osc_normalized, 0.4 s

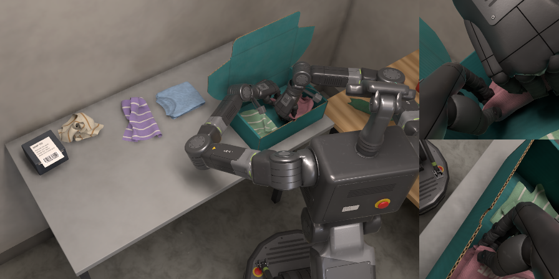R 437 37 55, 16 -36 -92, -38 84 -40, 2, tips 15 34 125, 22 50 126, 4 51 127, -13 48 122, -28 49 109. L 533 81 55, 16 -36 -92, -38 84 -40, 2, tips 19 -39 124, 21 -57 126, 9 -54 126, -12 -47 122, -27 -49 109. Base. Camera -713 632 1560, 58 -14 -80, -19 -98 3

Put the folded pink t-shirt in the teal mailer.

[-0.058, 0.140, -0.066, 0.171, 0.082, -0.006, 1.00, 0.000, 0.000, 0.000, 0.000, 0.000, 0.000, 0.000, 0.000, 0.000, 0.000, 0.000, 0.000, 0.000, 0.000, 0.000, -0.062, 0.137, -0.066, 0.173, 0.076, -0.003, 1.00, 0.000, 0.000, 0.000, 0.000, 0.000, 0.000, 0.000, 0.000, 0.000, 0.000, 0.000, 0.000, 0.000, 0.000, 0.000, 0.000, 0.000, 0.000]
